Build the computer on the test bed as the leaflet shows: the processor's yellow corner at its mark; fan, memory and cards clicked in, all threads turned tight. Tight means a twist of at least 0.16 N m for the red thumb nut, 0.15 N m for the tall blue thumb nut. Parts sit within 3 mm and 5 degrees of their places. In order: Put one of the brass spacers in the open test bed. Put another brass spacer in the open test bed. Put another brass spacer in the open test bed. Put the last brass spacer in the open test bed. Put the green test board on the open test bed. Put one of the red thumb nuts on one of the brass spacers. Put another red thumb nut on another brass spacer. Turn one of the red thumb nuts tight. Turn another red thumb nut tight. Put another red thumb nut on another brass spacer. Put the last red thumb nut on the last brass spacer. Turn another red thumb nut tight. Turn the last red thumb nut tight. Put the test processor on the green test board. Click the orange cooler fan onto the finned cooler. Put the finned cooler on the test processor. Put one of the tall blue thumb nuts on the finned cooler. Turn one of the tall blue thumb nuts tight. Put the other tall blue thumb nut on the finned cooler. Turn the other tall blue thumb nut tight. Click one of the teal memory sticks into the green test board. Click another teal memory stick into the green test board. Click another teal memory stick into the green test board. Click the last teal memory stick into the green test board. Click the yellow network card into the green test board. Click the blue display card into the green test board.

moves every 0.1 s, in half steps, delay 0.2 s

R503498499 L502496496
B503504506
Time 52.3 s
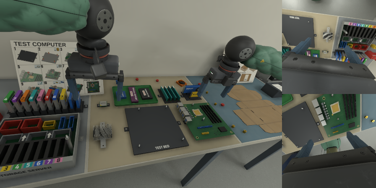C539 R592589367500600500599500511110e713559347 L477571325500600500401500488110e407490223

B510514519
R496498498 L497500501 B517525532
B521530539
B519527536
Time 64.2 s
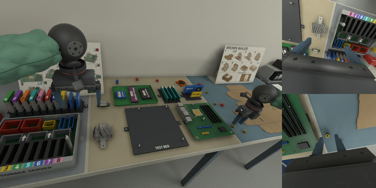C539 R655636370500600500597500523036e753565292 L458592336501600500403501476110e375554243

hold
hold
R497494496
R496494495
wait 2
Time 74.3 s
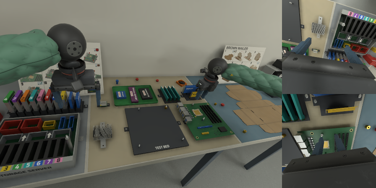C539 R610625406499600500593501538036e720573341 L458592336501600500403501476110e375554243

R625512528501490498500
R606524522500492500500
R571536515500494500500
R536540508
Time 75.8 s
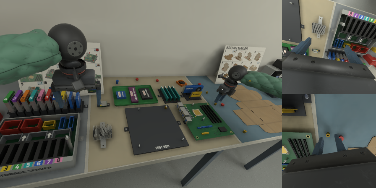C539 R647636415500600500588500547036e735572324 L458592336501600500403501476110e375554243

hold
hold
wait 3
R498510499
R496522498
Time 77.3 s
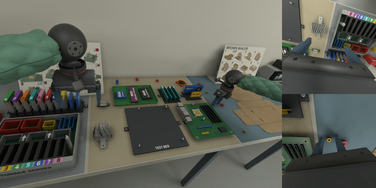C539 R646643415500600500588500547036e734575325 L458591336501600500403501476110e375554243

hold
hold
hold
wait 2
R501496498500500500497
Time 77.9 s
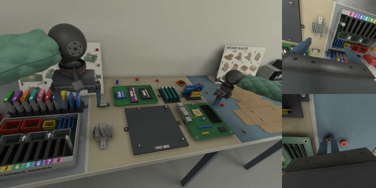C539 R646643415500600500588500547013e734575325 L458591336501600500403501476110e375554243

hold
hold
hold
R498480499
R497458496e495486509
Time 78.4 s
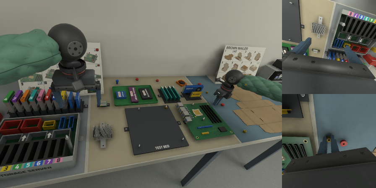C539 R646643415499600500588501547012e734575325 L458591336501600500403501476110e375554243

R488430489
R478414477
R455420456
R436434437
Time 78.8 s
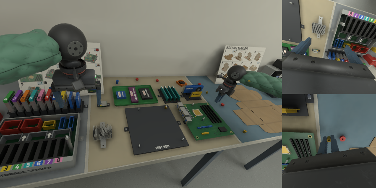C539 R645634414499600500588500547012e735572324 L458591336501600500403501476110e375554243

R419462423
R413484417
R410496414e477504531
R410498414
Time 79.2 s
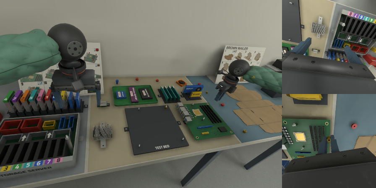C539 R631623401500600500588500547012e734569325 L458591336501600500403501476110e375554243

R412496415
R407498410
R410498414
R408498413
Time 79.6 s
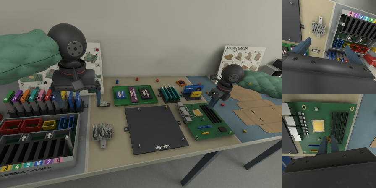C539 R613623383500600500588500547012e729570331 L458592336501600500403501476110e375554243

R412496415e442512558
R412498415e436512561
R411498412e427514565
R411500412e421518567
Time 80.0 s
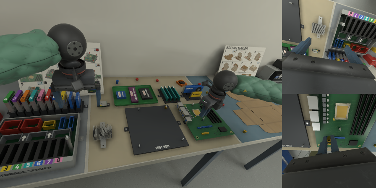C539 R595623365500600500588500547012e720573341 L458592336501600500403501476110e375554243

R414504416
R416514419
R438528438
R463536460
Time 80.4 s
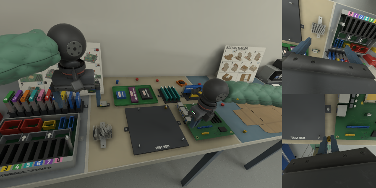C539 R576624347500600500588500547012e704576354 L458592336501600500403501476110e375554243

R484534480
R496526491
R501512498
hold
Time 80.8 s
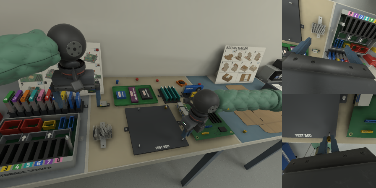C539 R569631340500600500588500547012e693582360 L458592336501600500403501476110e375554243

hold
hold
hold
hold
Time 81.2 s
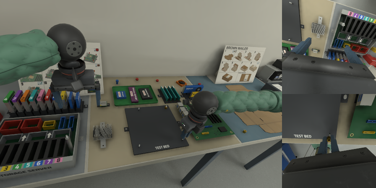C539 R568632340500600500588500547012e692583360 L458592336501600500403501476110e375554243

R505498498
R507498499
hold
hold
hold
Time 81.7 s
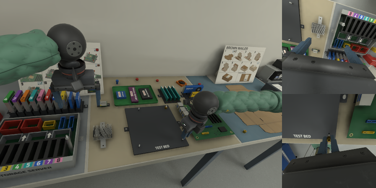C539 R569632340500600500588500547012e693583360 L458592336501600500403501476110e375554243

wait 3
R501502498
R501506498
R501506498
R503506499
R504506497
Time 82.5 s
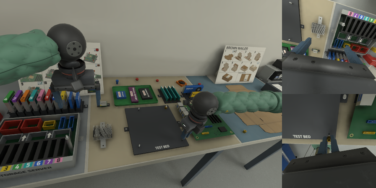C539 R569633340500600500588500547012e693584360 L458592336501600500403501476110e375554243

R504508497
R501510498
R501512498
R501516498
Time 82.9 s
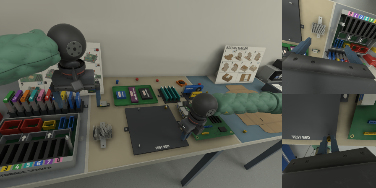C539 R569635340499600500588500547012e693585359 L458592336501600500403501476110e375554243

R502516496
R504516497
R504518497
R504520497
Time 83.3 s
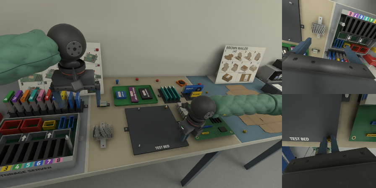C539 R569637340499600500588500547012e693586359 L458592336501600500403501476110e375554243

R501512498
hold
hold
hold
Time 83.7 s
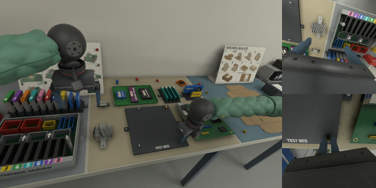C539 R569641340500600500588500547012e693588359 L458592336501600500403501476110e375554243

hold
hold
hold
hold
R501496498500500500511
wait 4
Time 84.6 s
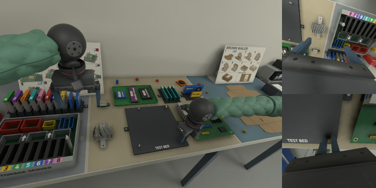C539 R569641340500600500588500547023e693588359 L458592336501600500403501476110e375554243

hold
R504488497
R504470497
R523454503500504500500e519470494
R558446510500514500500e563458470
R596454519500522500500
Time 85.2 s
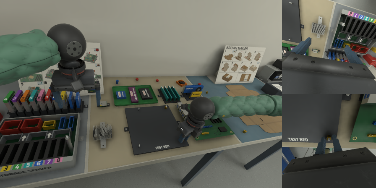C539 R569638340500600500588500547023e693587359 L458592336501600500403501476110e375554243

R618476524500528500500
R623492541500530500513
R616498555500528500500
R610498574500528500500
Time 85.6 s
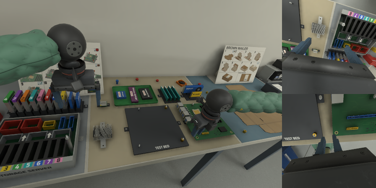C539 R586630344500600500594500534023e712579347 L458592336501600500403501476110e375554243

R601498588500526500500e564478427
R588498594501524498500e542480450
R578498600501522498500e526486468
R572500608501522498500e513492484
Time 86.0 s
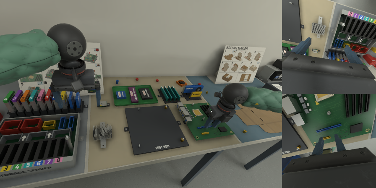C539 R608630359499600500599501515036e731574329 L458592336501600500403501476110e375554243

R566500614500522500500
R557498614500520500500
R552496619501518498500
R548496623503516499500
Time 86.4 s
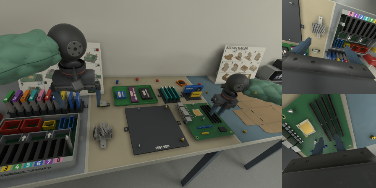C539 R623630381499600499600501499036e736571323 L458592336501600500403501476110e375554243

R543498623503516499500
R539498623503514499500e464502547
R537498626501514498500
R534500624501514498500
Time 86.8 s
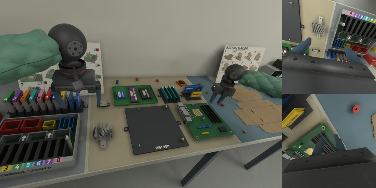C539 R634630406499600499599501487036e732572327 L458592337501600500403501476110e375554243

R534506624503514499500
R530510609503514499500
R522512582503510499500
R513516552503506499500
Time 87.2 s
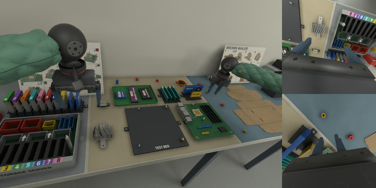C539 R641631433500600499597500477036e724573337 L458592337501600500403501476110e375554243

R506518528
R501514512
hold
R500498500500502500500
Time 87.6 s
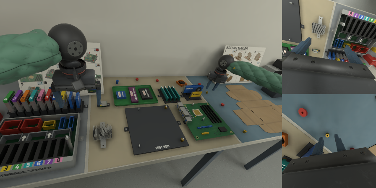C539 R645635446500600500596500472036e719575342 L458592336501600500403501476110e375554243

hold
R498496499500500500500
R495504497
R492514494
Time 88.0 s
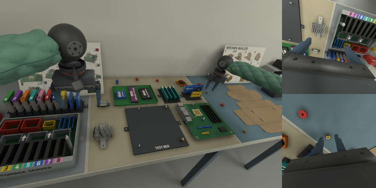C539 R645636446500600500596500471036e718575343 L458591336501600500403501476110e375554243

R490524493
R493526496
R496522498
R499514497
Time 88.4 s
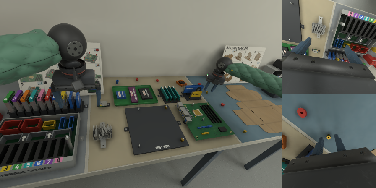C539 R644639446500600500596500471036e718577343 L458592336501600500403501476110e375554243

R499508497
R499500497
hold
R499496497500500500474
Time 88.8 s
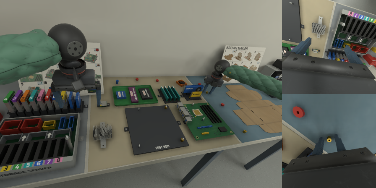C539 R643643446500600500596500471036e717578343 L458592336501600500403501476110e375554243

hold
hold
hold
hold
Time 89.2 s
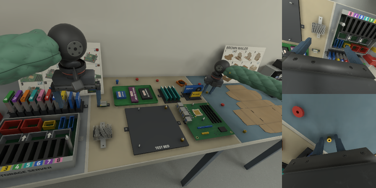C539 R643643446500600500596500471023e717578343 L458592336501600500403501476110e375554243

hold
R499496497500500500497
R499496497500500500497
R501496498500500500497
R501496498500500500497
R500496500500500500497
R498496499500500500497
R499496497500500500497
R499496497500500500497
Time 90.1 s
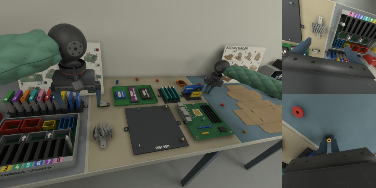C539 R643643446500600499596500471013e717578343 L458592336501600500403501476110e375554243

R501496498503500499497
R499486497503500499497
R499468497500500500497e494486508
R497440496500500500497
R491412495500500500497
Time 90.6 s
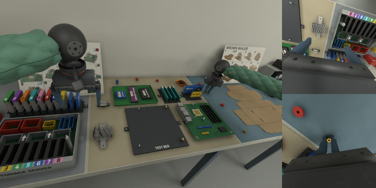C539 R643643446500600500596500471013e718578343 L458592336501600500403501476110e375554243

R479398489500500500497
R463396480500500500497
R438414467500500500497
R408438456500500500497
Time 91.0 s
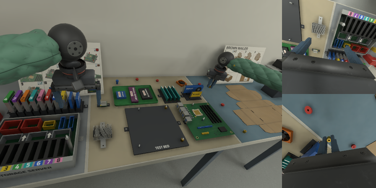C539 R641627445500600500596500471013e718572343 L458591336501600500403501476110e375554243

R388466447498500499497
R382486444498500499506
R380496441e452502540
R381498439499500502500
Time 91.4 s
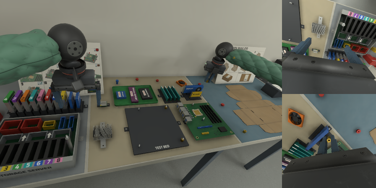C539 R624614436500600500596500471013e714569347 L458591336501600500403501476110e375554243

R381496439
R383498440
R382498442
R382498442
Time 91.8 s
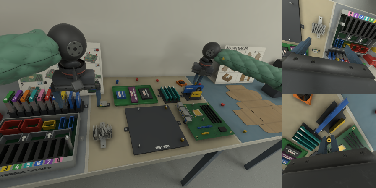C539 R599614424500600500596500471013e704570354 L458592336501600500403501476110e375554243

R380498441
R383496442e417506544
R382496442e410502545
R383496440
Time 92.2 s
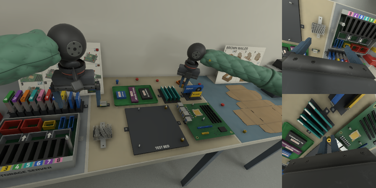C539 R574614412500600500596500471013e690572363 L458592336501600500403501476110e375554243

R383502440
R383500442
R383508442
R384518441
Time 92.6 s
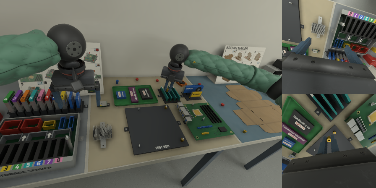C539 R550614400500600500596500471013e672572371 L458592336501600500403501476110e375554243

R397530447
R413542456
R435550468
R461552479
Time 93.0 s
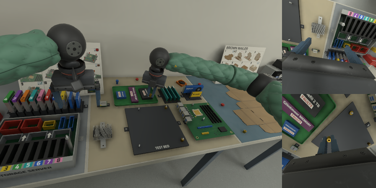C539 R526618388500600500596500471013e651575377 L458592336501600500403501476110e375554243

R480548487
R495538493
R499522497
hold
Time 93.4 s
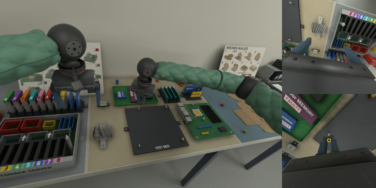C539 R516629383500600499596500471013e642581378 L458592336501600500403501476110e375554243

hold
hold
hold
hold
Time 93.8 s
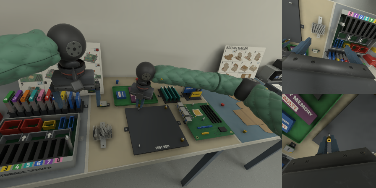C539 R515632383500600500596500471013e642583377 L458592336501600500403501476110e375554243

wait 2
R503500499
R504504500
R505506498
R504504497
R503504499
R503506499
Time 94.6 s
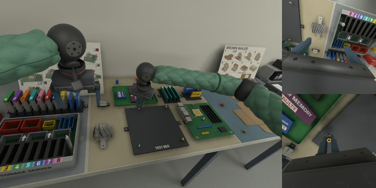C539 R516633383500600500596500471013e642583377 L458592336501600500403501476110e375554243

R503510499
R501512498
R501514498
R501516498
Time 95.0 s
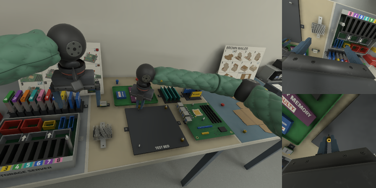C539 R516635383500600500596500471013e642584377 L458592336501600500403501476110e375554243

R503516499
R504514497
R504508497
hold
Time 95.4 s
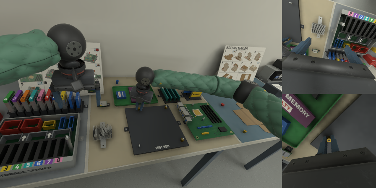C539 R516639383500600500596500471013e642586377 L458592336501600500403501476110e375554243

R503500499
hold
hold
hold
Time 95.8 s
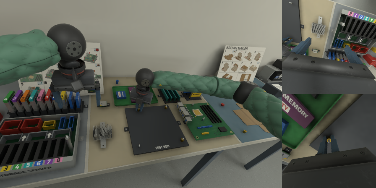C539 R516641383500600500596500471013e642587377 L458592336501600500403501476110e375554243

R502496496500500500510
hold
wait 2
R503498499
hold
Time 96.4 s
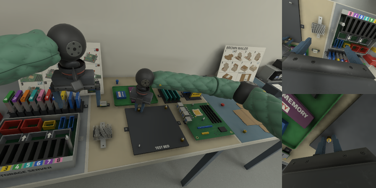C539 R516641383500600500596500471023e642587377 L458592336501600500403501476110e375554243

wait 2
R503486499
R504468497
R521448495
R550436491
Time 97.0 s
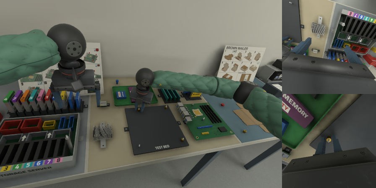C539 R516639383500600499596500471023e642586377 L458592336501600500403501476110e375554243

R585442489
R611456482
R626472481500500500513
R636482479
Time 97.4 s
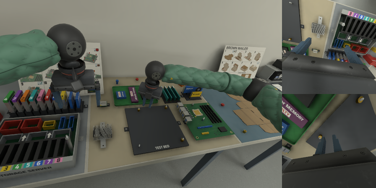C539 R528628382500600500596500471023e652581376 L458592336501600500403501476110e375554243

R636490479
R638496478
R634498478e621490440
R636498479e618490431
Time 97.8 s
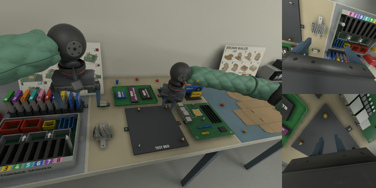C539 R555625378499600500596501471036e678579368 L458592336501600500403501476110e375554243

R636498479e617486424
R637500478
R637498480
R633498480
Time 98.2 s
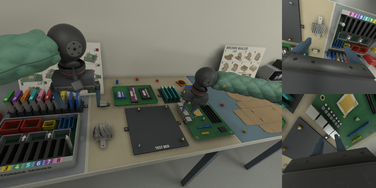C539 R583625374500600500596500471036e704576354 L458592336501600500403501476110e375554243

R633498480
R634498478
R634498478e586474385
R634498478e579468381
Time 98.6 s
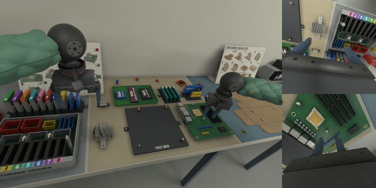C539 R611625370499600500596501471036e728573333 L458592336501600500403501476110e375554243

R633498480
R636498479
R634502478
R629510478
